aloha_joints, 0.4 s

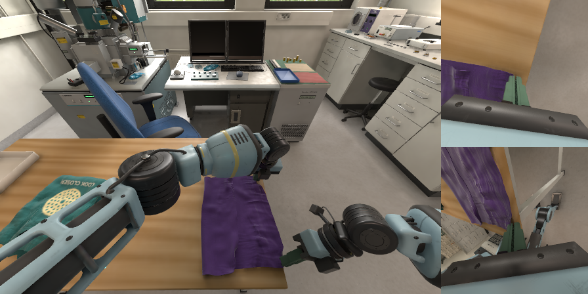R joints 80 72 -87 136 88 -48 -129, 275 -173 12, -14 60 -79, 0 -80 -60, 2. L joints 101 -16 -89 52 67 -83 -111, 534 -137 15, 15 2 -99, 0 -100 -2, 2. Torso joints 407. Base. Head 0 45. Camera 194 0 516, 71 0 -70, 0 -100 0
[1.762, -0.278, -1.555, 0.903, 1.164, -1.446, -1.934, 0.02, 1.398, 1.262, -1.523, 2.375, 1.535, -0.840, -2.260, 0.02, 0.407, 0.000, 0.000, 0.000, 0.001, 0.782]

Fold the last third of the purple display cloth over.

[1.763, -0.269, -1.552, 0.917, 1.164, -1.448, -1.927, 0.00, 1.412, 1.251, -1.517, 2.378, 1.538, -0.867, -2.238, 0.00, 0.407, 0.000, 0.000, 0.000, 0.001, 0.782]
